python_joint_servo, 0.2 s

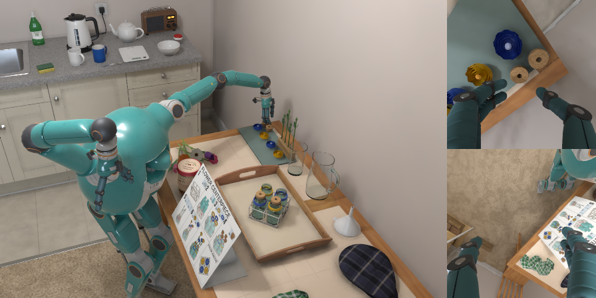R joints 50 146 -12 93 -36 108 96, 283 -429 505, 0 0 -100, 0 100 0, 126, tips 0 -75 146, 12 74 147, -12 74 147. L joints 47 99 -71 39 -41 59 36, 332 825 96, 19 11 -97, -4 99 11, 47, tips 0 33 145, 12 -32 146, -12 -32 147. Torso joints 430. Base. Camera 1044 -1218 1454, -35 72 -59, 89 46 2
right.servo_j([0.878, 2.556, -0.218, 1.630, -0.635, 1.889, 1.673])
right.gripper.move(0.126)
right.move_thumb(0.000, -0.075, 0.146)
right.move_index(0.012, 0.074, 0.147)
right.move_middle(-0.012, 0.074, 0.147)
left.servo_j([0.815, 1.732, -1.242, 0.676, -0.710, 1.034, 0.632])
left.gripper.move(0.047)
left.move_thumb(0.000, 0.033, 0.145)
left.move_index(0.012, -0.032, 0.146)
left.move_middle(-0.012, -0.032, 0.147)
torso.move(0.430)
base.move(0.000, 0.000, 0.000)

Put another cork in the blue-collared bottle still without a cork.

right.servo_j([0.876, 2.556, -0.217, 1.631, -0.635, 1.888, 1.674])
left.servo_j([0.867, 1.691, -1.369, 0.637, -0.620, 1.004, 0.587])
